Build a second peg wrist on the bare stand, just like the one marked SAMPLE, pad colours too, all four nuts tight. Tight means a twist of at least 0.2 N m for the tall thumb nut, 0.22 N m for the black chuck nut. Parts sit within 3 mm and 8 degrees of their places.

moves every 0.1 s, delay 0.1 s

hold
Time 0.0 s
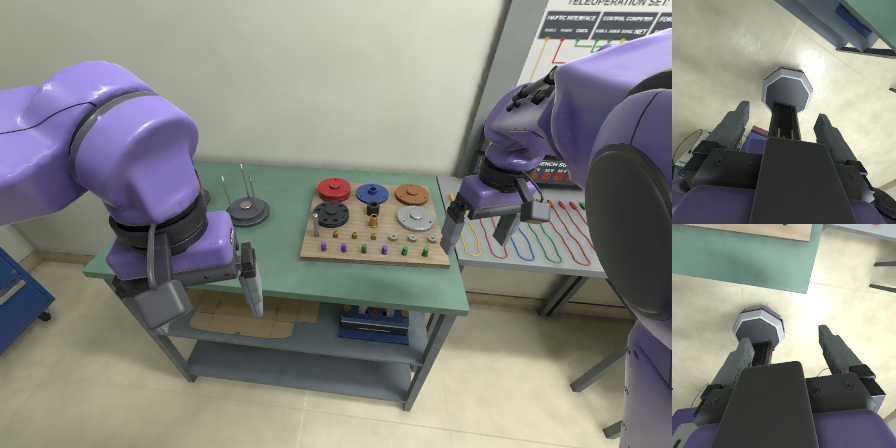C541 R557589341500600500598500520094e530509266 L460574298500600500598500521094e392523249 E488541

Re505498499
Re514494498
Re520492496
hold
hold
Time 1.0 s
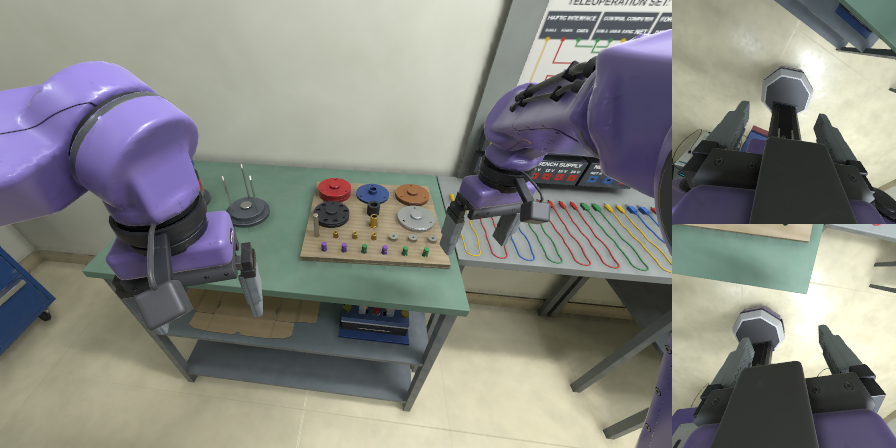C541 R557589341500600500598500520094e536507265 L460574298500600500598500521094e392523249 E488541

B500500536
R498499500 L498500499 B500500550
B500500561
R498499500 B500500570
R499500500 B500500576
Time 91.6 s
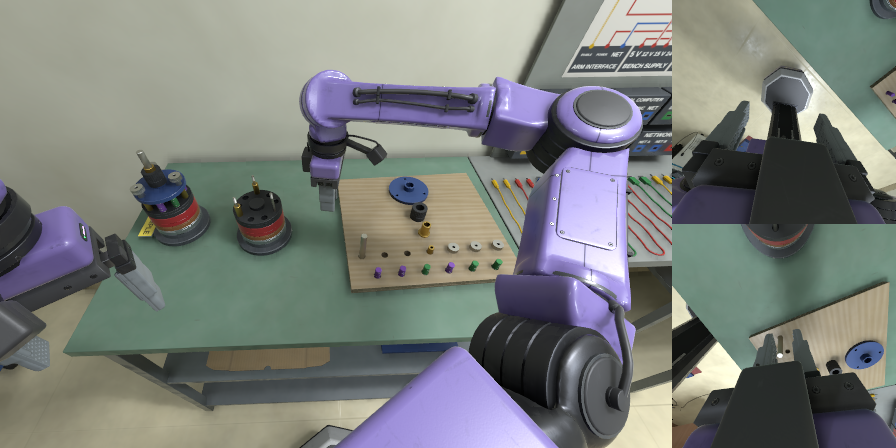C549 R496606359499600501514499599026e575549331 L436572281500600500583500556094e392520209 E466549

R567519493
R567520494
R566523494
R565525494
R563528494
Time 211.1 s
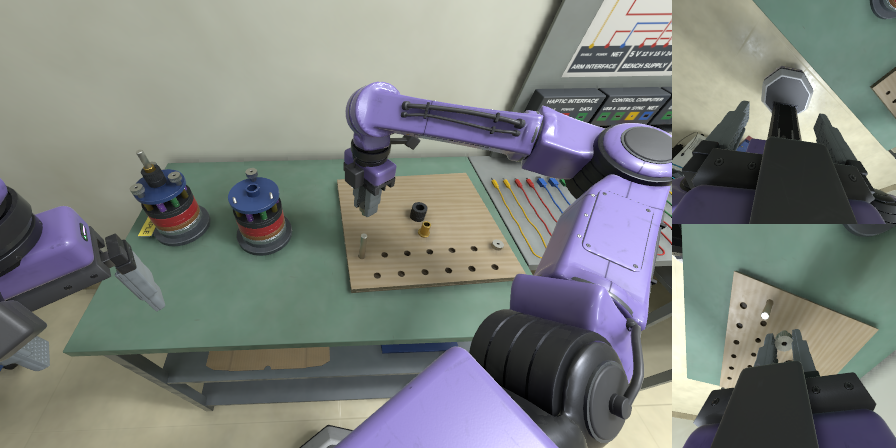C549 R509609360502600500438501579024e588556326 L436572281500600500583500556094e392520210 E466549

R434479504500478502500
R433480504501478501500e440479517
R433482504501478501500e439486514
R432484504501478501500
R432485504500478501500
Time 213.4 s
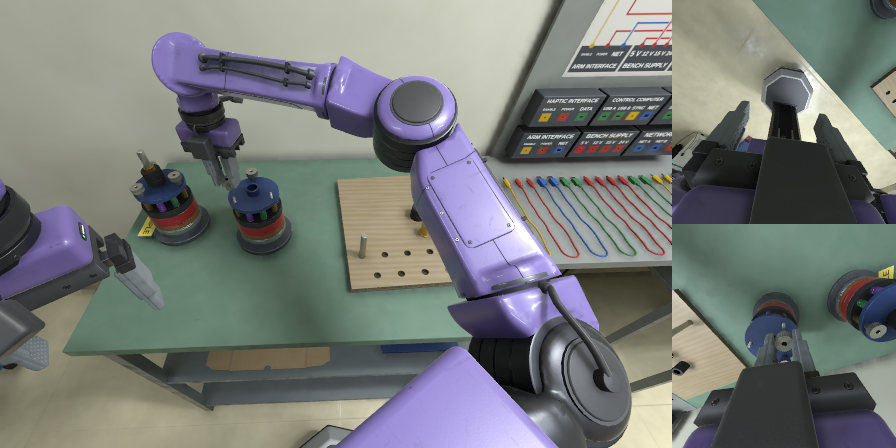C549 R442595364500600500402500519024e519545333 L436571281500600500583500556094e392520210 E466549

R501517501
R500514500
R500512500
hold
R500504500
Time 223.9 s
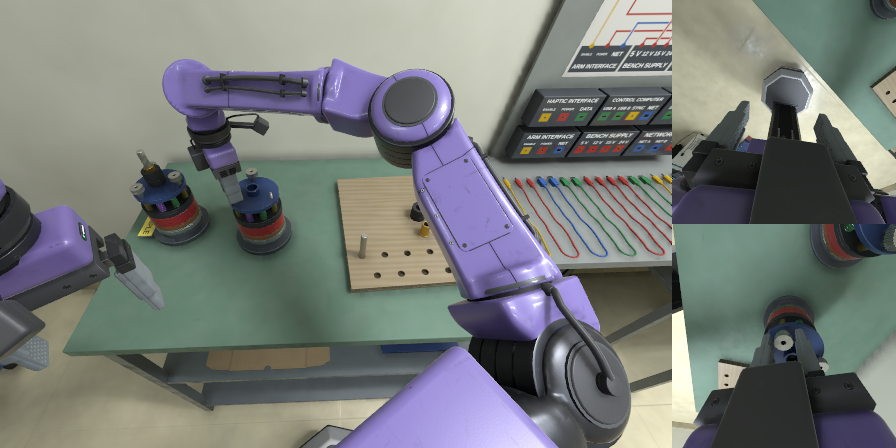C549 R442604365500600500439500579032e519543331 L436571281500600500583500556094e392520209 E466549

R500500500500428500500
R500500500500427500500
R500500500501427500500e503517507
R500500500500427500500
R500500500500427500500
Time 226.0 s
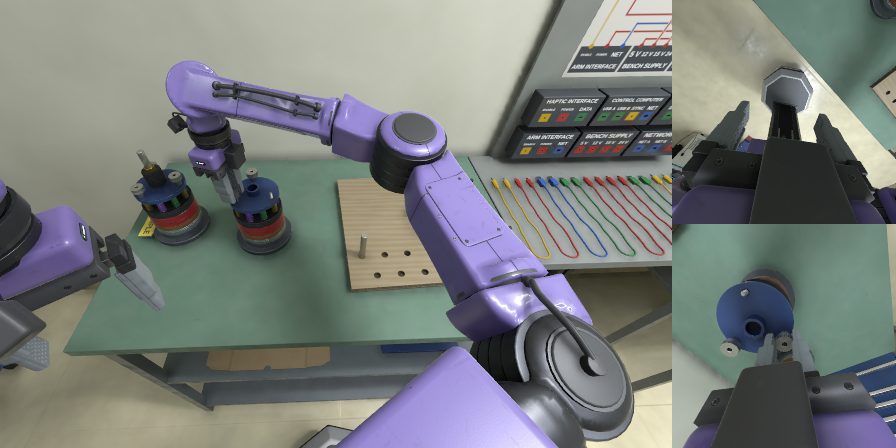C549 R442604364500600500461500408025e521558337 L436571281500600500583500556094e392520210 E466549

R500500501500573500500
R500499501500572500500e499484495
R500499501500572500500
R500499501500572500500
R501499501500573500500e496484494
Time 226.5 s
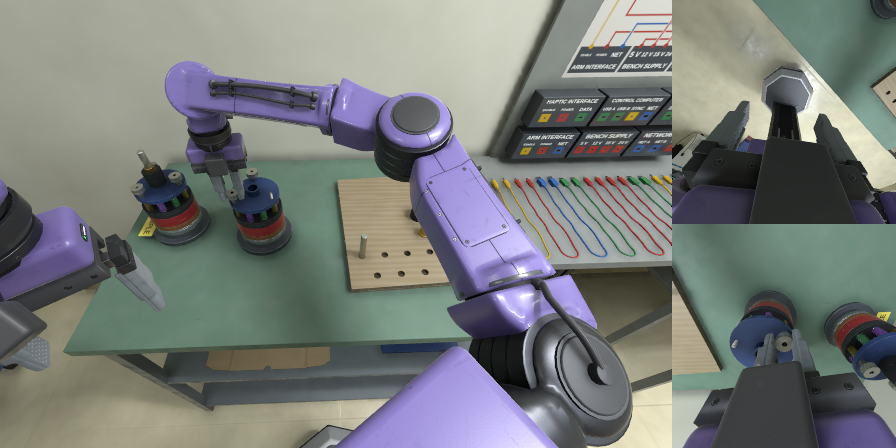C549 R442604364500600500400500492025e521551335 L436572281500600500583500556094e392520210 E466549

R501499501500572500500
R501499501500572499500
R501499501500572499500
R501499501500572499500e494485490
R501499501500572499500
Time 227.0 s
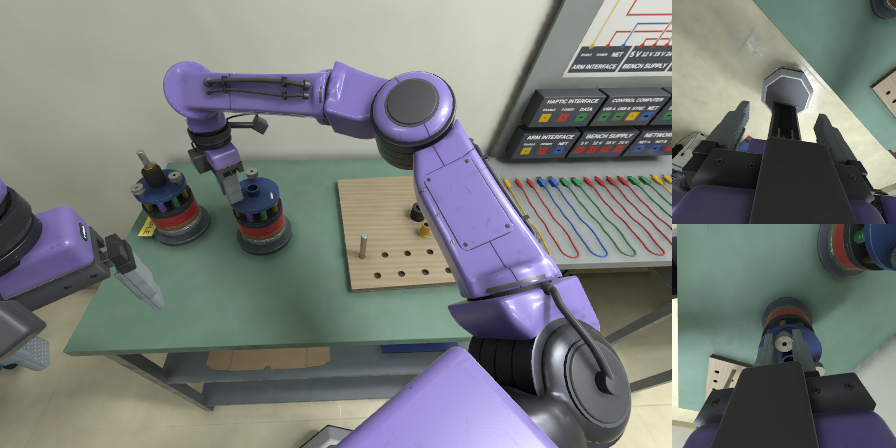C549 R442604364500600500448500585025e519543332 L436572281500600500583500556094e392520210 E466549

R501499501500572500500
R501499501500573500500
R501499500500573500500e492486488
R501499500500572500500
R501499500500572500500
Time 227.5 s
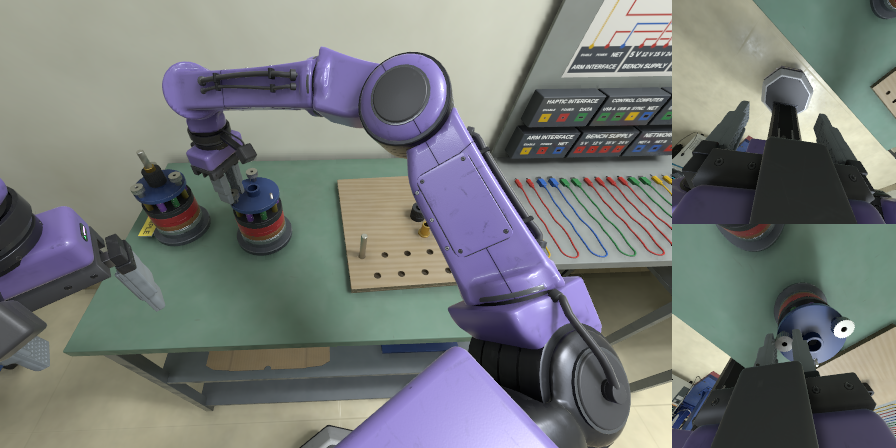C549 R442604364500600500542500591025e516537327 L436572281500600500583500556094e392520210 E466549

R501499500500572500500e490489487
R501499500500572500500
R501499500500571500500
R500499500500571500500
R500498500500570500500
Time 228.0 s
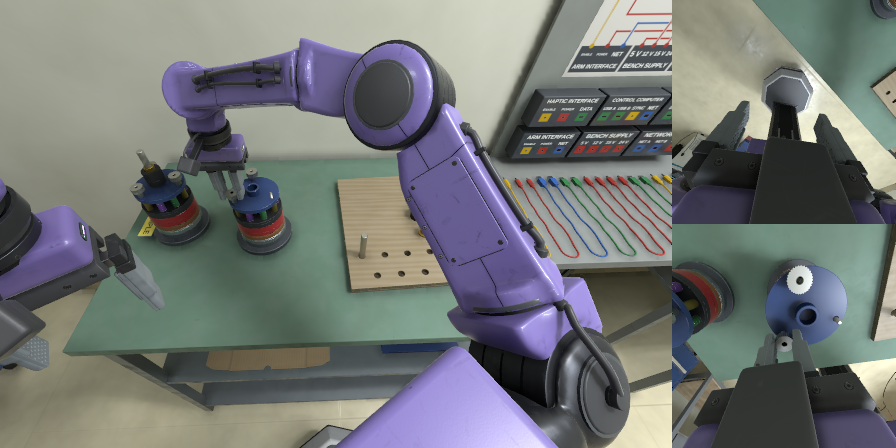C549 R442604364500600500600500493025e512532321 L436571281500600500583500556094e392520210 E466549

R500498500500560500500e490494488
R500498500500545500500
R500499500500519500500
R500499500500494500510
R500499500500465500507
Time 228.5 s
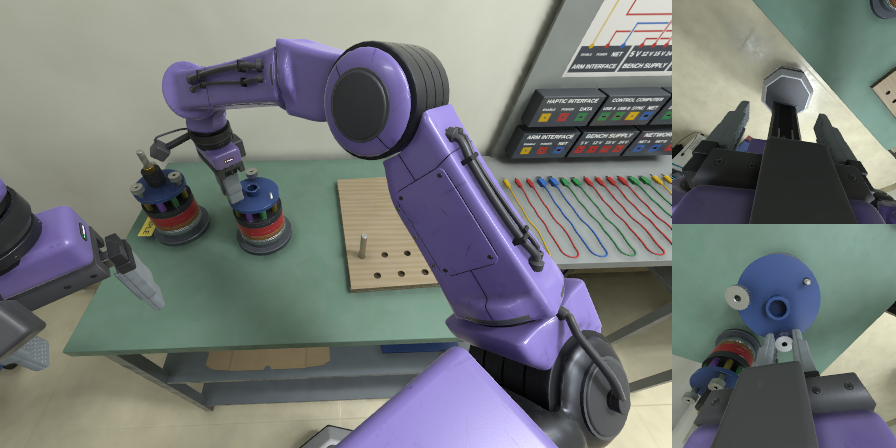C549 R442604364500600500563500423025e508529316 L436571281500600500583500556094e392520210 E466549

R500499500500445500500
R500500500500432500500e512508516
R500500500500428500500
R501501500500427500500
R500500500500427500500e511512515
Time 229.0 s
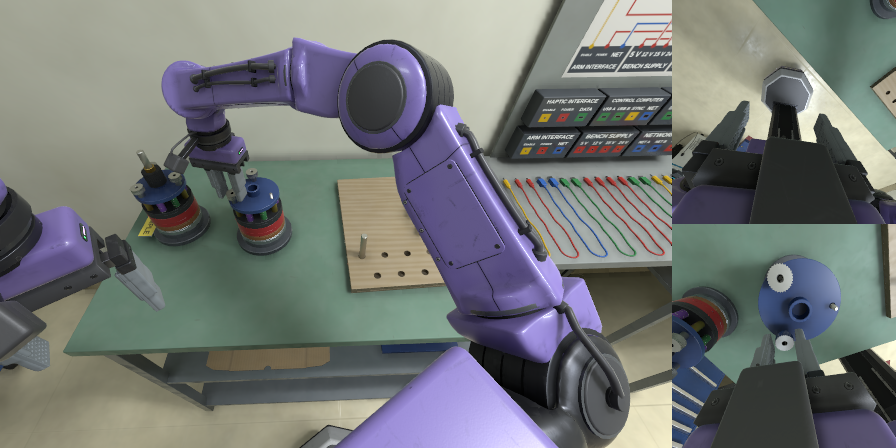C549 R442604364500600500599500489032e511532321 L436572281500600500583500556094e392520210 E466549

R500500499500427500500
R500500500501427500500
R501500500501427500500e509514514
R501500500500427500500
R500500500500428500500
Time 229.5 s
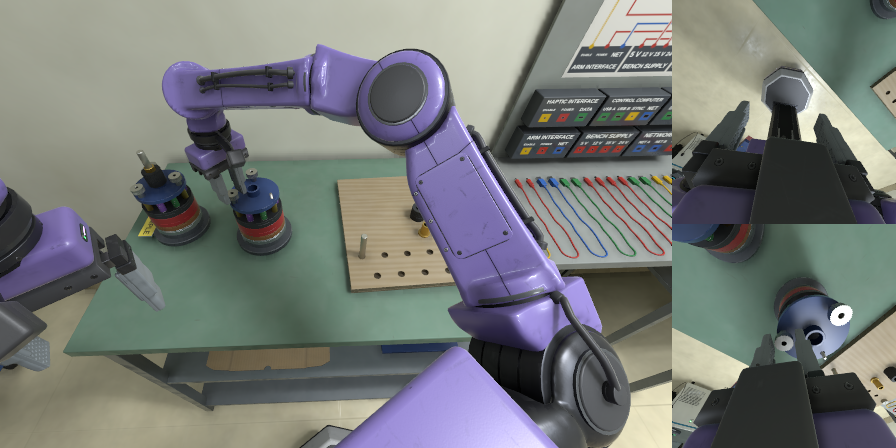C549 R442604364500600500554500584032e516537327 L436572281500600500583500556094e392520210 E466549

R500500500500428500500
R500501500501428500500e506516511
R500500500500427500500
R500501500500427500500
R500500500500427500500e504517509
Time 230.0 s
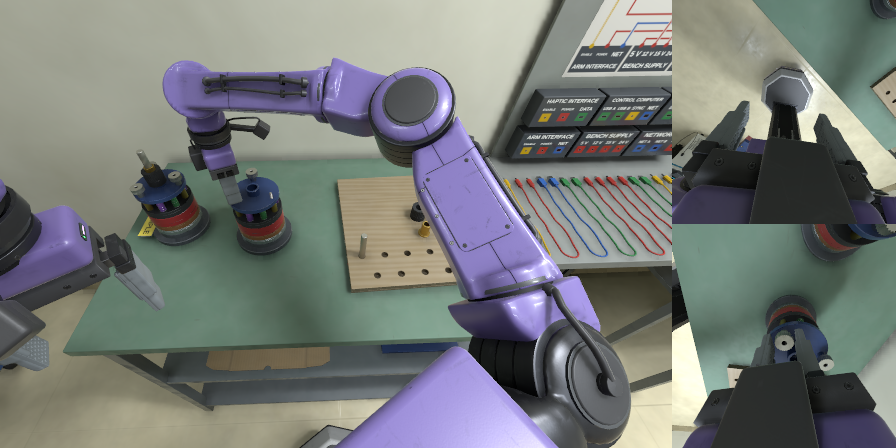C549 R442604364500600500449500586032e519544332 L436571281500600500583500556094e392520210 E466549

R500500500501427500500
R500500500500427500500
R500500500500427500500e502517506
R500500500500428500500
R500500500500428500500
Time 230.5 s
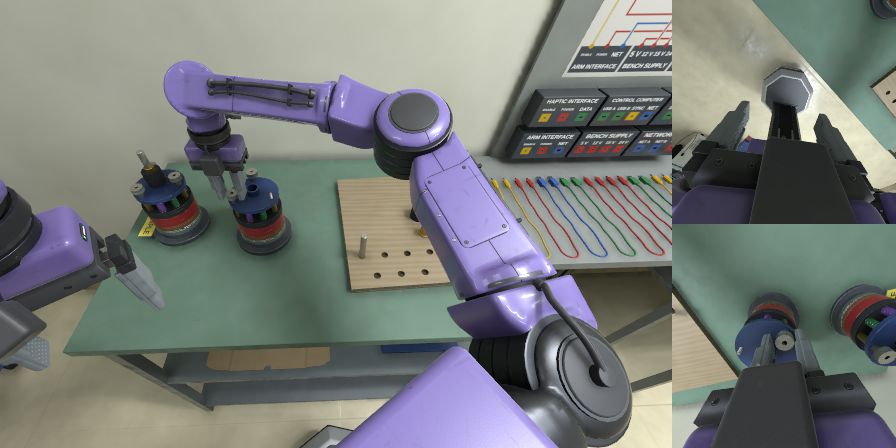C549 R442604364500600500400500491032e520551335 L436572281500600500583500556094e392520210 E466549

R500500500500427500500e502516504
R500500499500427500500
R500501500500429501500e501519505
R500500500500440500500
R501501500500454500500
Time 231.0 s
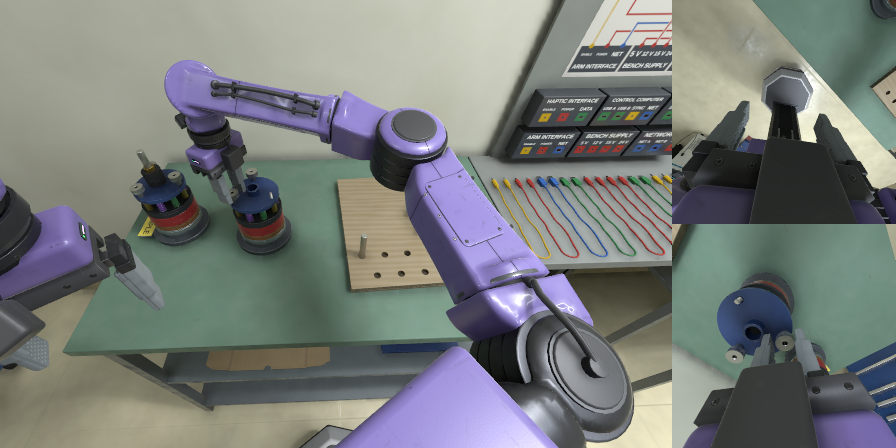C549 R442604364500600500463500407032e521558337 L436571281500600500583500556094e392520210 E466549

R501500500500473500500
hold
R500500500500497500500
hold
hold
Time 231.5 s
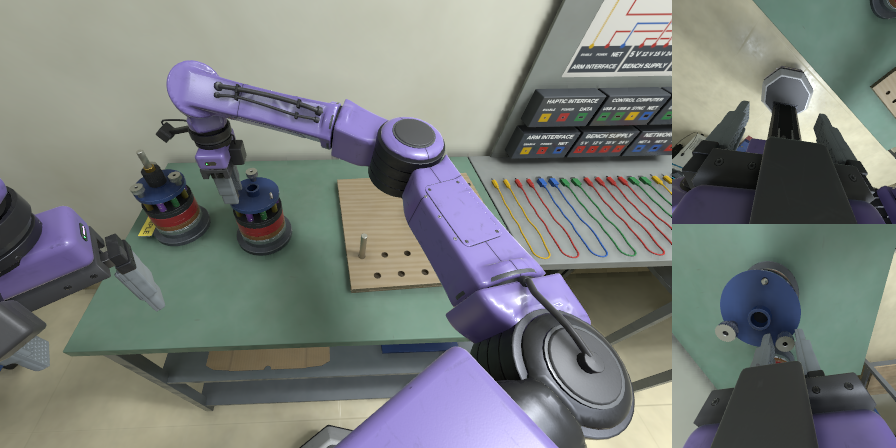C549 R442604364500600500505500400032e521561338 L436572281500600500583500556094e392520210 E466549

R500500500500512500482
R500499500500527500500
R500499500500546500500e501490498
R500499501500560500500
R500499501500569500500e500487497
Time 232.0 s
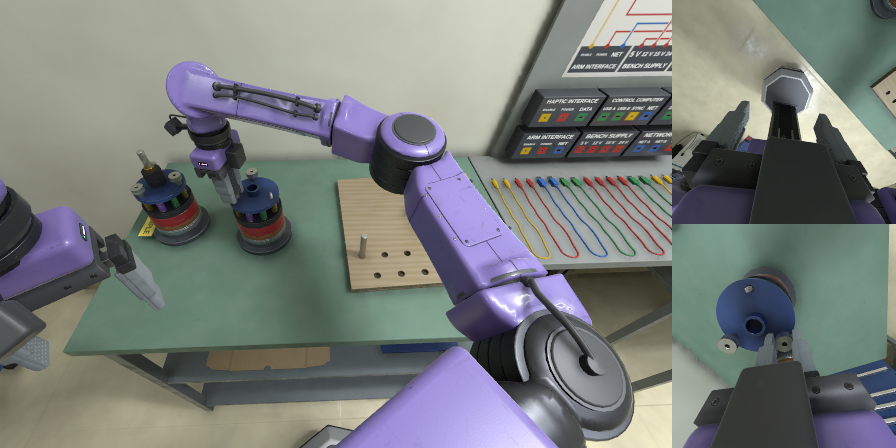C549 R442604364500600500470500405024e521559337 L436571281500600500583500556094e392520210 E466549

R500499501500572500500
R500499501500572500500
R500499501500572500500e499483495
R501499501500572500500
R501499501500572499500
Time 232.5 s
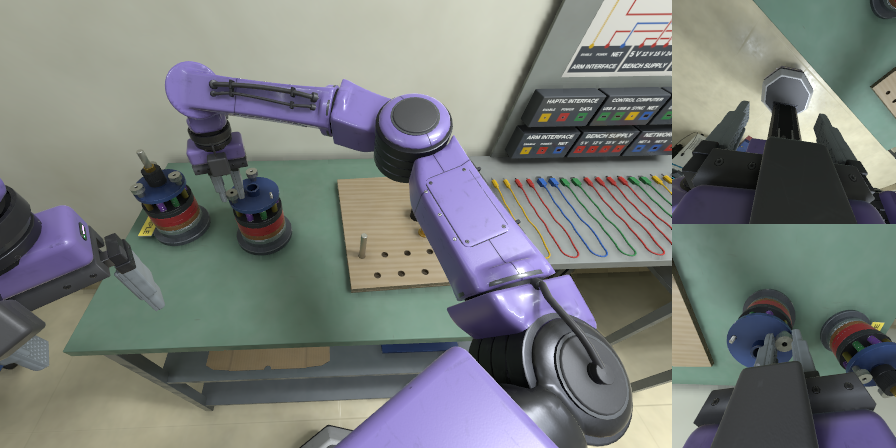C549 R442604364500600500402500482024e521552336 L436571281500600500583500556094e392520210 E466549

R501499501500572499500e497484493
R501499501500572499500
R501499501500572499500
R501499501500572499500e495484490
R501498501500572499500
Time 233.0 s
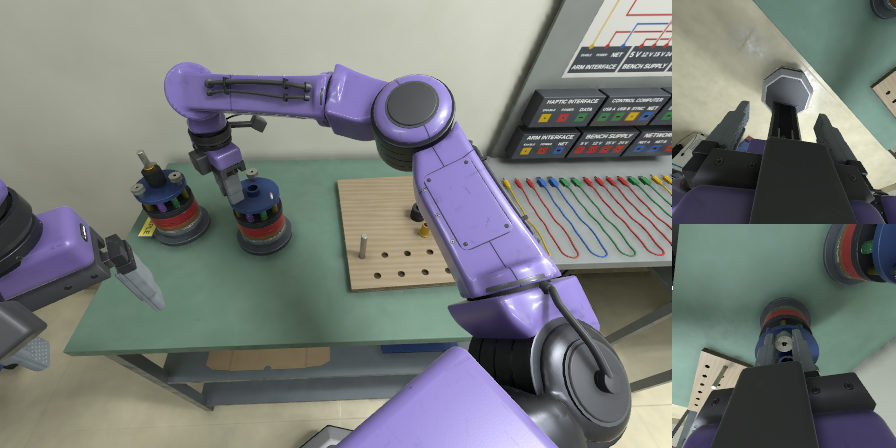C549 R442605364500600500438500579024e520545333 L436572281500600500583500556094e392520210 E466549

R501498501500572499500
R501498501500572500500e494485489
R501498501500573500500
R501498500500573500500
R501498500500572499500e491487488
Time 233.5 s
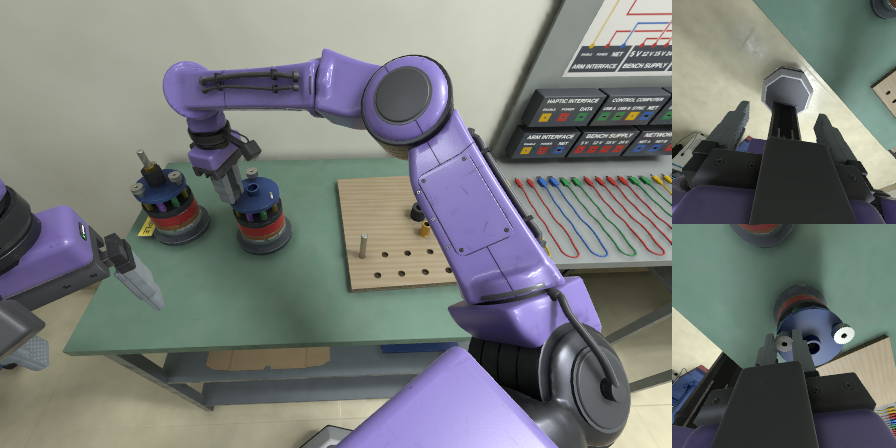C549 R442604364500600500542500591024e517538328 L436571281500600500583500556094e392520210 E466549

R501498500500572499500
R501498500500571499500
R501498500500572500500
R501498500501572500500e490489486
R501498500500572500500
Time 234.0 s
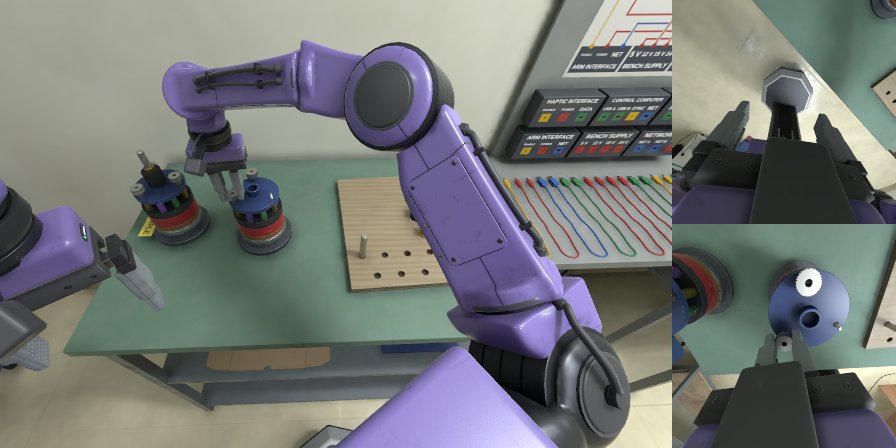C549 R442605364500600499600500504024e512533322 L436572281500600500583500556094e392520210 E466549

R500498500500569500500
R500498500500559500500
R500498500500545499500
R500498500501520499500
R500498500501495500510
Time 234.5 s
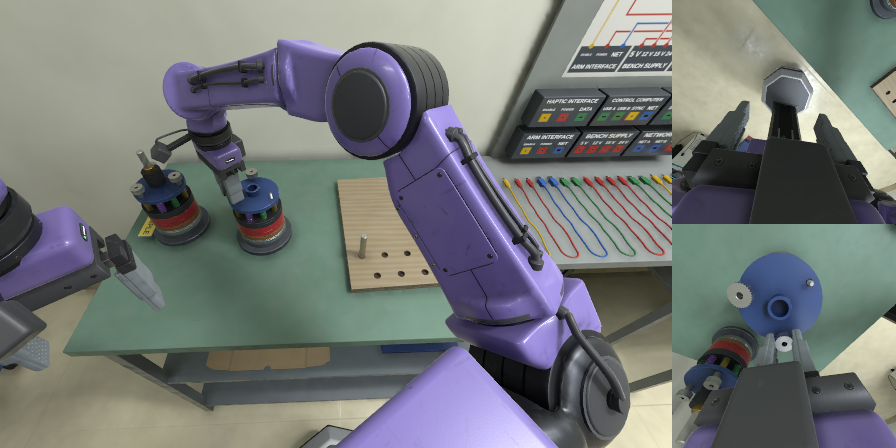C549 R442605364500600499565500424024e508530316 L436572281500600500583500556094e392520210 E466549

R500498500500465500508
R501499500500444500500e511507514
R501501500500431500500
R500501500500428500500
R500501500500427500500
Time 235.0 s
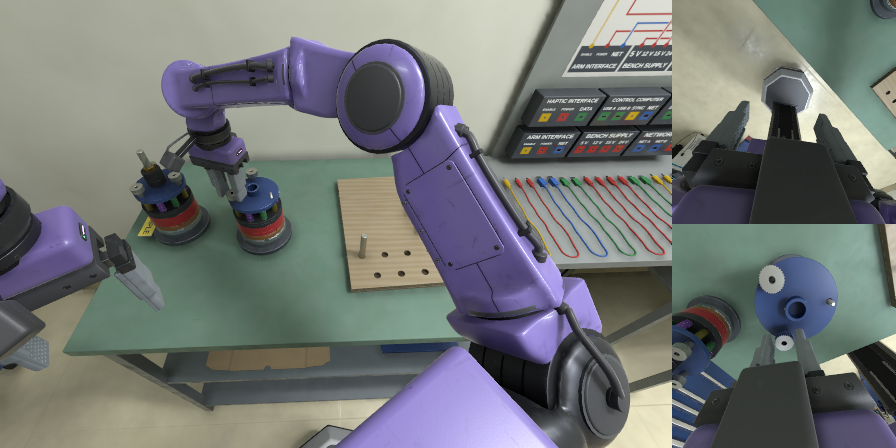C549 R442604365500600500598500479032e510531319 L436571281500600500583500556094e392520209 E466549

R500500500500427500500e511512516
R500500500500427500500
R500500500500428500500
R500500500500428500500e509514513
R501500500500428500500
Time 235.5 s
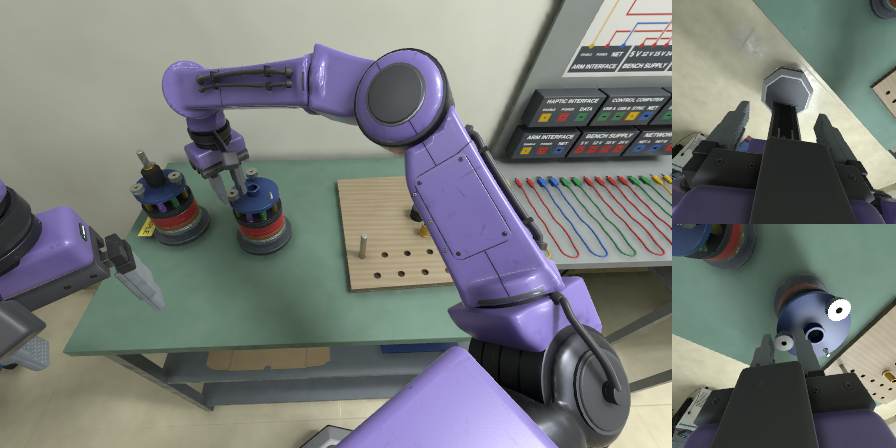C549 R442604364500600500571500571032e515536326 L436571281500600500583500556094e392520210 E466549

R500500500501427500500
R501500500501427500500e508515512
R500501500500427500500
R500500500500428500500
R500500500500428500500e505516509
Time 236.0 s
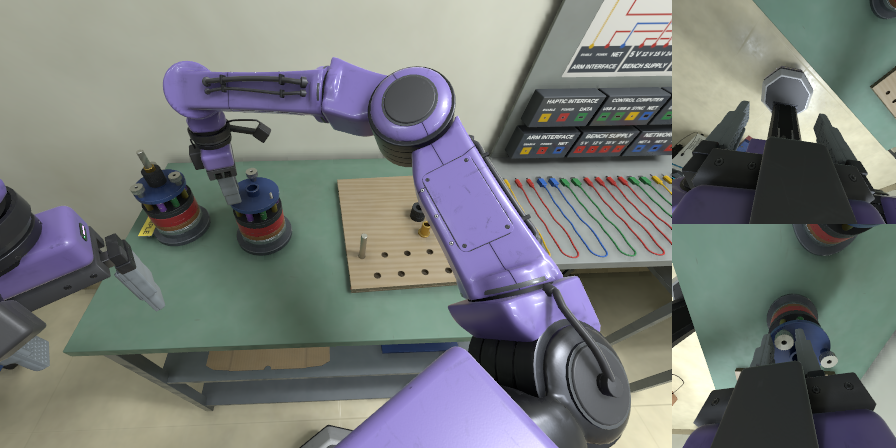C549 R442604365500600500458500591032e519542331 L436572281500600500583500556094e392520210 E466549

R500500499500427500500
R500500500500427500500
R500500500500427500500e503518507
R500500500500427500500
R500501500500427500500
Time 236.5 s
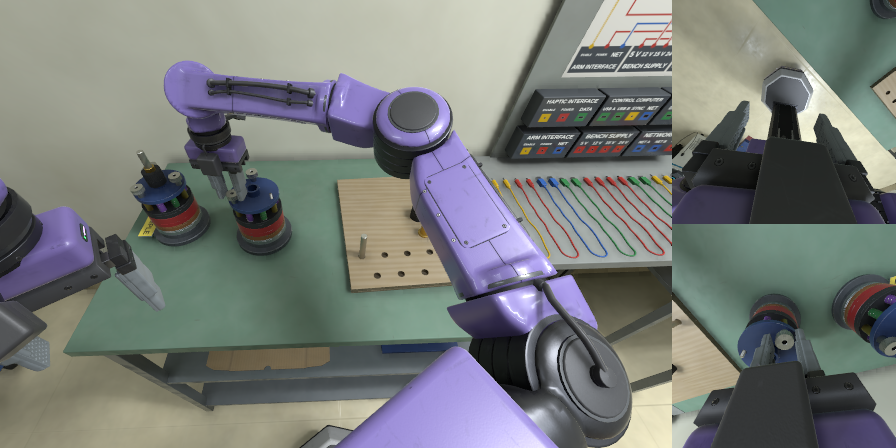C549 R442604364500600500400500502032e520549334 L436572281500600500583500556094e392520210 E466549

R500500500500428500500e502515504
R500500500500428501500
R500500499500427501500e502518505
R500500500500429500500
R501501500500440500500
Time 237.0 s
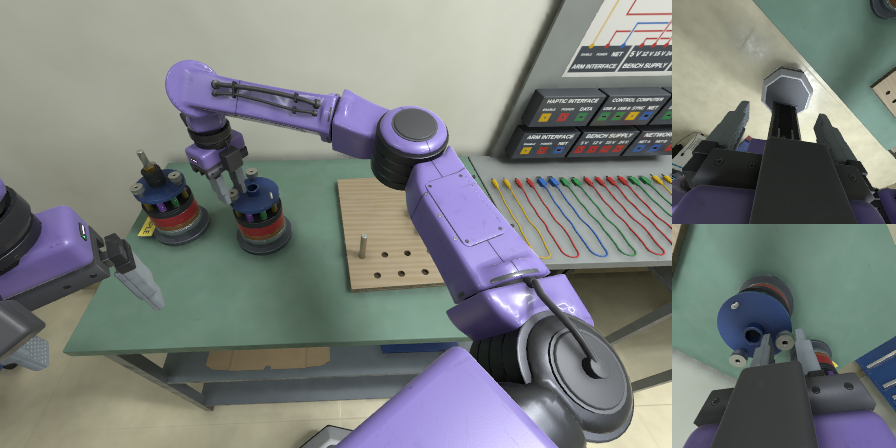C549 R442604364500600500444500417032e521556337 L436571281500600500583500556094e392520210 E466549

R500500500500454500500
R500500500500473500500
hold
R500500500500497500500
hold
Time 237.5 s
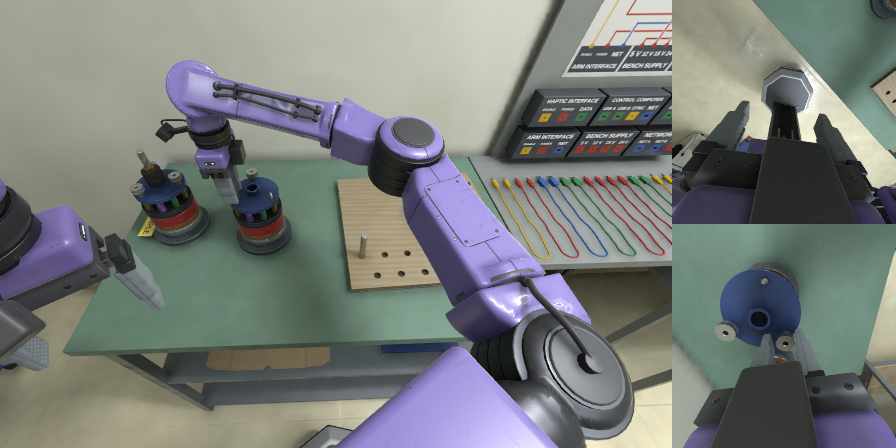C549 R442604365500600500505500400032e520560337 L436571281500600500583500556094e392520210 E466549

hold
R500500500500512500481e501501500
R500500500500526500500
R501500501500545500500
R501500501500557500500e502487498
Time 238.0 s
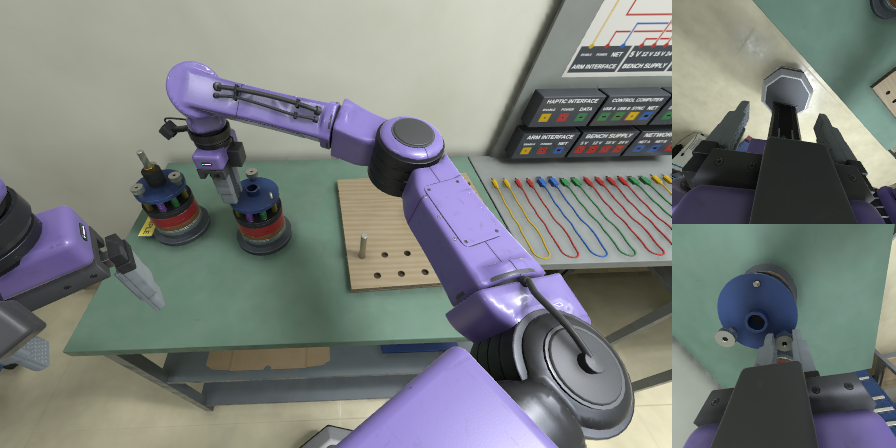C549 R442604364500600500487500401024e520560338 L436572281500600500583500556094e392520210 E466549

R501499501500564500500
R501499501500566500500e500488498
R500499501500566500500
R501499501500567499500
R501499501500567499500
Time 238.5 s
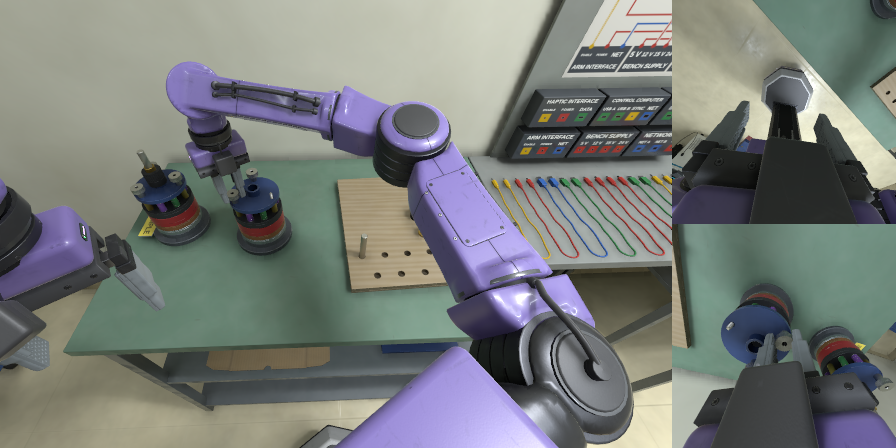C549 R442605364500600500416499445024e521555337 L436572281500600500583500556094e392520210 E466549

R501499501500567499500e498484494
R501499501500566499500
R501499501500566499500
R501499501500567499500e496485492
R501499501501567499500
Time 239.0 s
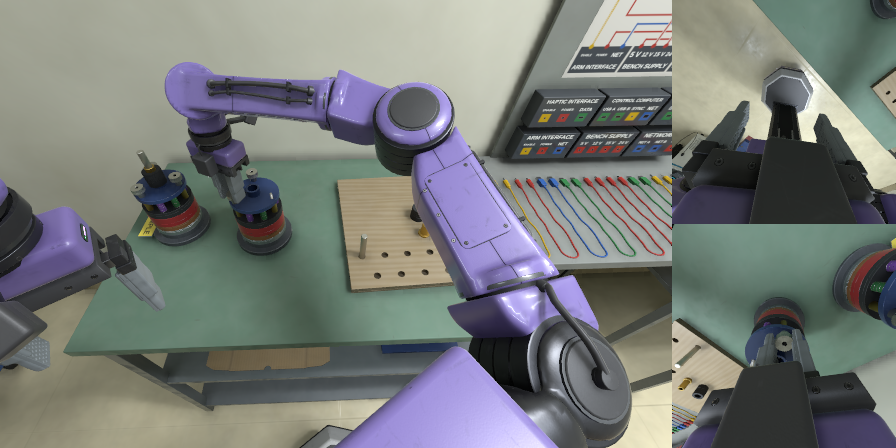C549 R442605364499600499414500550024e520548334 L436572281500600500583500556094e392520210 E466549

R501499501501567499500
R501499501500566499500e495486491
R501499501500567500500
R501499501500567500500
R501499501500567500500e493487490
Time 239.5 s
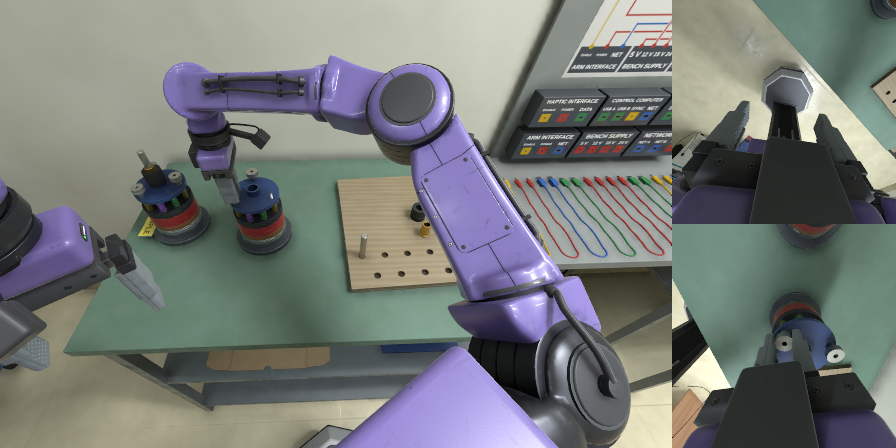C549 R442605364500600500487500599024e518541330 L436572281500600500583500556094e392520210 E466549

R501499500500566499500
R501499500500566499500
R501499500500566500500
R501499500500566500500e492488488
R501498500500567500500
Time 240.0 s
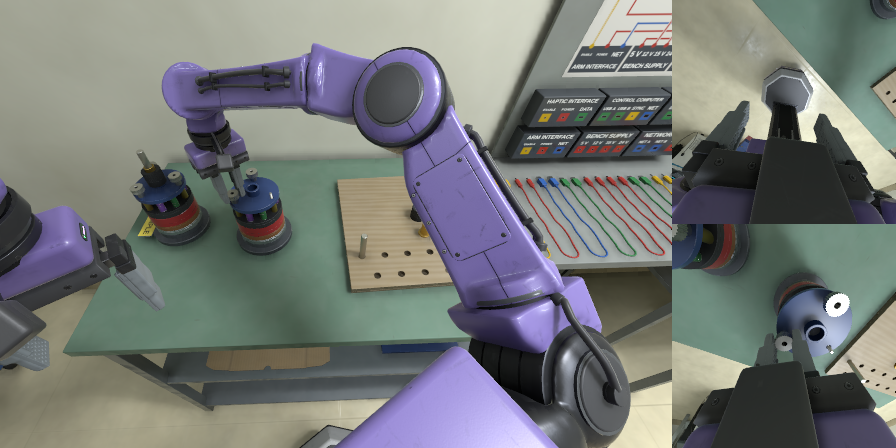C549 R442605364500600500583500555024e515535325 L436572281500600500583500556094e392520210 E466549

R501498500500567500500
R501498500500564500500
R501498500500551500500e492494490
R500500500500498500500
hold
